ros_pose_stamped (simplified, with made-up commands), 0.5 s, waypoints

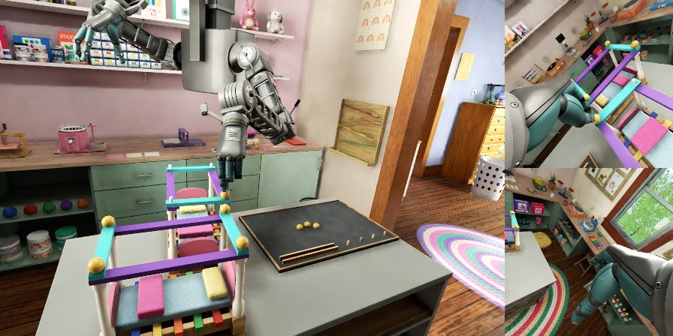R 544 49 517, 0 0 -100, 100 0 0, 96, tips 15 -12 123, 21 106 124, 4 106 125, -13 107 122. L 552 539 252, 0 0 -100, -81 -58 0, 0, tips 15 -42 124, 17 -52 126, 6 -44 66, -10 -42 59. Base. Camera 1006 909 507, -79 -51 -34, -56 82 6
right_pose: {position: {x: 0.5436, y: 0.0490, z: 0.5172}, orientation: {x: -0.707, y: -0.707, z: 0.000, w: 0.000}}
right_gripper: {position: 0.0960}
right_thumb: {thumb_x: 0.0149, thumb_y: -0.0120, thumb_z: 0.1231}
right_index: {index_x: 0.0211, index_y: 0.1056, index_z: 0.1242}
right_middle: {middle_x: 0.0039, middle_y: 0.1063, middle_z: 0.1253}
right_ring: {ring_x: -0.0126, ring_y: 0.1067, ring_z: 0.1216}
left_pose: {position: {x: 0.5515, y: 0.5394, z: 0.2516}, orientation: {x: 0.889, y: -0.458, z: 0.001, w: 0.001}}
left_gripper: {position: 0.0000}
left_thumb: {thumb_x: 0.0146, thumb_y: -0.0423, thumb_z: 0.1241}
left_index: {index_x: 0.0171, index_y: -0.0521, index_z: 0.1256}
left_middle: {middle_x: 0.0063, middle_y: -0.0445, middle_z: 0.0663}
left_ring: {ring_x: -0.0099, ring_y: -0.0420, ring_z: 0.0586}
base: {forward: 0.0000, left: 0.0000, turn_left: 0.000}

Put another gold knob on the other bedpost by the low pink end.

right_pose: {position: {x: 0.5437, y: 0.0490, z: 0.5168}, orientation: {x: -0.707, y: -0.707, z: 0.000, w: 0.000}}
left_pose: {position: {x: 0.4990, y: 0.5525, z: 0.2514}, orientation: {x: 0.885, y: -0.465, z: 0.001, w: 0.000}}
left_gripper: {position: 0.0003}
left_thumb: {thumb_x: 0.0156, thumb_y: -0.0463, thumb_z: 0.1233}
left_index: {index_x: 0.0176, index_y: -0.0480, index_z: 0.1237}
left_middle: {middle_x: 0.0063, middle_y: -0.0432, middle_z: 0.0696}
left_ring: {ring_x: -0.0099, ring_y: -0.0410, ring_z: 0.0628}
